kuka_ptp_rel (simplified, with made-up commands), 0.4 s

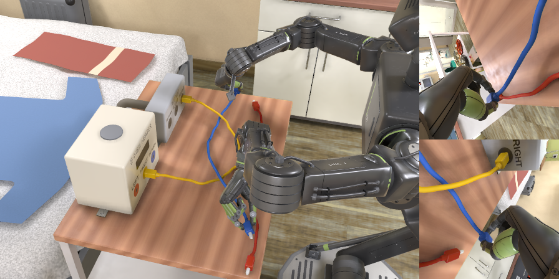R joints 81 39 -85 95 48 -109 44, 505 -294 909, -37 -56 -74, 93 -22 -30, 5, tips 15 33 124, 16 61 125, 6 45 63, -10 42 56, -22 41 51. L joints 107 36 -120 118 80 -107 89, 362 264 906, -53 47 -71, -82 -48 30, 5, tips 16 -32 124, 21 -61 125, 6 -45 63, -10 -42 56, -22 -41 51. Torso joints 376. Base. Camera 282 970 1809, 18 -73 -66, -97 -25 0

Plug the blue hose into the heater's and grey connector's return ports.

R: PTP_REL {A1 0.73, A2 0.30, A3 0.07, A4 0.96, A5 -0.29, A6 1.92, A7 -3.28}
R: GRIP(0.0)
R: SET_ring({ring_x -0.9, ring_y 1.1, ring_z -1.1})
R: SET_little({little_x -0.4, little_y 1.1, little_z 0.2})
L: PTP_REL {A1 1.17, A2 -0.01, A3 0.24, A4 0.35, A5 -2.10, A6 1.61, A7 -3.97}
L: GRIP(0.0)
L: SET_thumb({thumb_x 0.9, thumb_y -0.4, thumb_z -0.6})
L: SET_middle({middle_x 0.0, middle_y -0.8, middle_z -0.9})
L: SET_little({little_x -0.3, little_y -1.0, little_z -0.9})
